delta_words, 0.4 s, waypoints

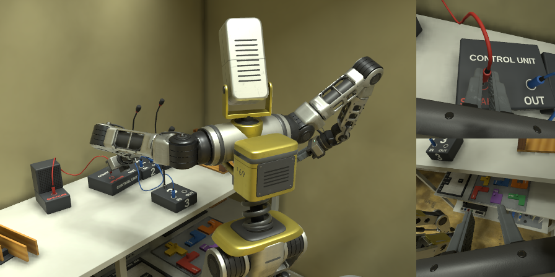R 355 703 1620, -76 62 21, 27 0 96, 35. L -419 780 1695, -57 61 54, 69 0 73, 10. Base. Camera 1688, 0 35 94, 100 0 0

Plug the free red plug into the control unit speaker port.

R right 0 tipright 1 close 1 L right 1 down 5 away 2 tipaway 0 close 10 B500500500
